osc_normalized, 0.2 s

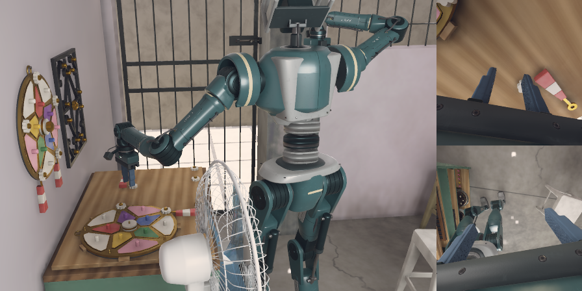R 285 -304 455, 0 0 -100, 0 -100 0, 110. L 356 527 70, 0 0 -100, 98 21 0, 42. Base. Camera -1118 867 753, 84 -42 -34, -45 -89 -1

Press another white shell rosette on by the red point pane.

[0.000, 0.000, 0.000, 0.000, 0.000, 0.000, -1.00, 0.207, -0.108, -0.047, 0.002, -0.008, -0.254, 0.23, 0.000, 0.000, 0.000]
